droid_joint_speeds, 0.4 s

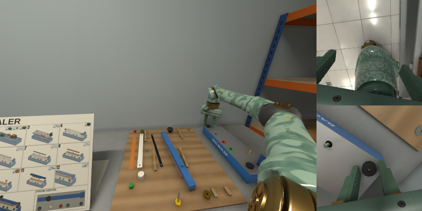R joints 23 98 -7 63 -118 111 18, 401 -713 74, 1 0 -100, 99 14 1, 31. L joints 63 96 -36 144 142 -116 119, 330 350 63, -7 -1 -100, 49 -87 -3, 110. Torso joints 153. Base. Head -46 20. Camera 222 -67 423, 65 -67 -35, -72 -70 0

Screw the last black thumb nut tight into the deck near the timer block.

[-0.08, 0.00, 0.07, -0.03, 0.01, 0.00, -0.06, 1.00, 0.00, 0.00, 0.00, 0.00, 0.00, 0.00, 0.00, 0.00, 0.000, 0.000, 0.000, 0.000, 0.00, 0.00]
